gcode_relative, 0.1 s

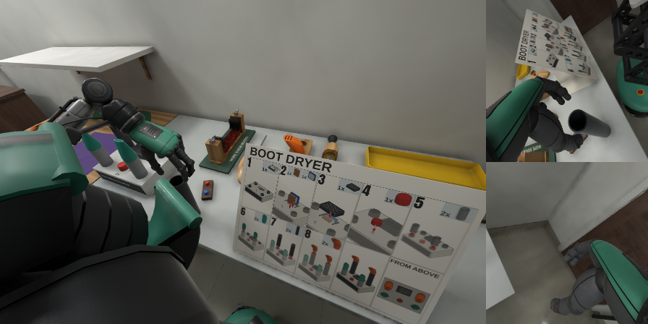R 437 -397 234, -1 1 -100, 82 -57 -1, 68, tips 15 5 124, 23 88 126, 6 88 125, -10 40 66, -21 39 60. L 195 445 202, 0 -1 -100, -51 86 -1, 62, tips 15 -8 124, 24 -85 126, 7 -85 126, -10 -40 66, -22 -39 60. Base. Head 46 38. Camera 117 62 533, 46 57 -68, 71 -69 -10

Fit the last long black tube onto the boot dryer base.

T2 G91 G1 X-0.2 Y0.7 Z-12.6 A0.0 B0.0 C0.0 S53.2
T2 M100 (thumb) 0.0 -1.0 0.0
T2 M100 (index) 0.0 1.1 0.0
T2 M100 (middle) 0.0 1.2 0.0
